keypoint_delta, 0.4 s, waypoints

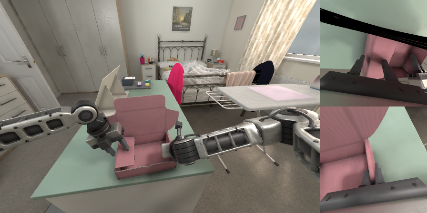R 46 427 326, -13 76 64, 98 0 19, 9. L -164 382 274, 29 96 5, 94 -29 18, 50. Base. Head -8 32. Camera 459, 0 53 85, 100 0 0

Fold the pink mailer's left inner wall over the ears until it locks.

R500507500510498506493498502 L535501508454525491440494488 B500500500
